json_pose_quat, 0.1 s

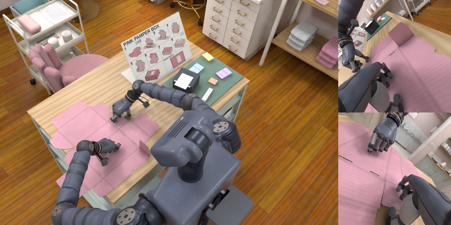R 634 -169 841, 4 16 -99, 20 97 16, 27, tips 16 18 107, 16 75 108, 6 43 74, -10 40 66, -21 39 60. L 508 5 838, 1 -1 -100, -2 100 -1, 27, tips 16 -19 106, 16 -77 107, 6 -44 73, -10 -40 65, -21 -39 58. Base. Camera -181 371 2233, 39 -44 -81, -72 -69 3
{"right": {"position": [0.634, -0.169, 0.841], "rotation": [0.011, 0.100, 0.992, 0.082], "gripper": 0.027, "thumb": [0.016, 0.018, 0.107], "index": [0.016, 0.075, 0.108], "middle": [0.006, 0.043, 0.074], "ring": [-0.010, 0.040, 0.066], "little": [-0.021, 0.039, 0.060]}, "left": {"position": [0.508, 0.005, 0.838], "rotation": [0.005, -0.008, 1.000, -0.003], "gripper": 0.027, "thumb": [0.016, -0.019, 0.106], "index": [0.016, -0.077, 0.107], "middle": [0.006, -0.044, 0.073], "ring": [-0.010, -0.040, 0.065], "little": [-0.021, -0.039, 0.058]}, "base": [0.000, 0.000, 0.000]}

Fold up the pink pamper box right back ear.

{"right": {"position": [0.637, -0.165, 0.846], "rotation": [0.009, 0.100, 0.993, 0.060], "gripper": 0.026, "thumb": [0.016, 0.019, 0.107], "little": [-0.021, 0.039, 0.059]}, "left": {"position": [0.507, 0.005, 0.820], "rotation": [-0.002, -0.006, 1.000, 0.000], "gripper": 0.007, "thumb": [0.016, -0.027, 0.105], "index": [0.017, -0.069, 0.106], "middle": [0.006, -0.044, 0.070], "ring": [-0.010, -0.040, 0.062], "little": [-0.020, -0.039, 0.056]}}
